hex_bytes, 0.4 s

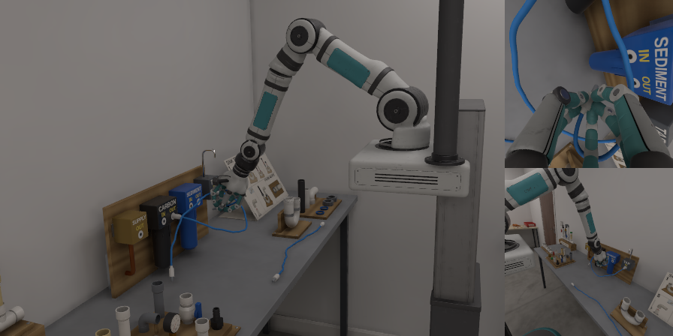R -127 514 1711, -47 85 25, 19 -18 96, 8, tips 0 -14 146, 18 -5 145, 7 8 145, -2 12 143, -17 -5 144. Base. Camera 711, -1 22 98, 100 4 0

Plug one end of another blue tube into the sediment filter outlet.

92696B8F07BF98CD56CD6800800800800800800800800800800800800800800800800800800
